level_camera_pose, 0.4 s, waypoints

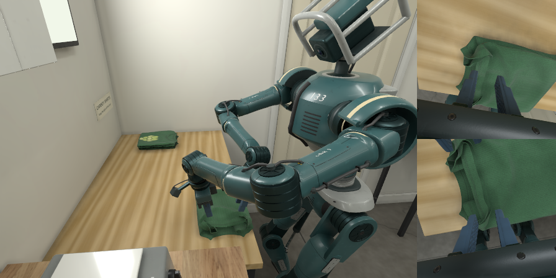R 105 564 621, -21 98 5, -13 -8 99, 29. L -10 565 599, 18 98 11, -15 -8 99, 29. Base. Camera 1458, -1 44 90, 100 2 0
R526641405479598505487492599029 L498641400518598511485492599029 B500500500

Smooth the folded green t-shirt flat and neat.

R525646409478598500487497599021 L498646403521598507485497599021
